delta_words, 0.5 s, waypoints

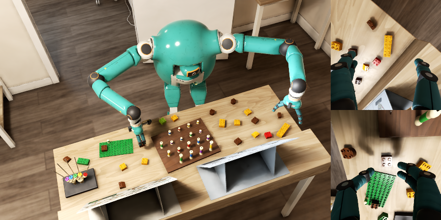R -241 1533 985, -1 100 0, 41 1 -91, 51, tips 0 -35 146, 12 34 147, -12 34 147. L 566 1454 1050, 1 100 0, 77 -1 -64, 126, tips 0 75 145, 12 -74 147, -12 -74 147. Base. Camera 2362, -5 79 61, 100 6 0

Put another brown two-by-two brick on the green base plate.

R right 5 down 22 away 1 cw 1 close 10t500508498i500494499m500494499 L right 0 B500500500
